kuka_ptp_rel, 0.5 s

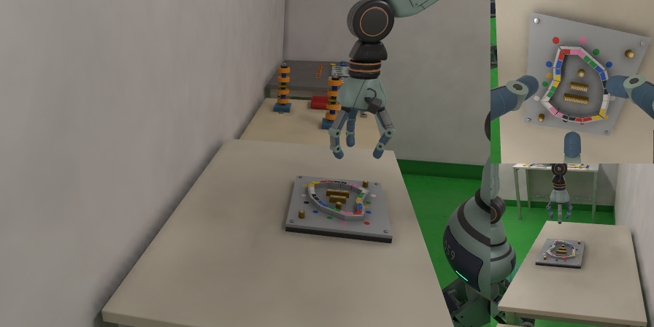R joints 6 -10 126 1 56 27, 301 -33 179, -1 0 -100, 83 -56 -1, 71, tips 0 -44 147, 38 22 147, -37 22 147. Torso joints 231. Base. Camera 574 731 484, -5 -91 -40, -100 5 0

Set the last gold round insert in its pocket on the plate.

PTP_REL {A1 -4.02, A2 1.60, A3 -1.90, A4 -0.77, A5 0.09, A6 7.70}
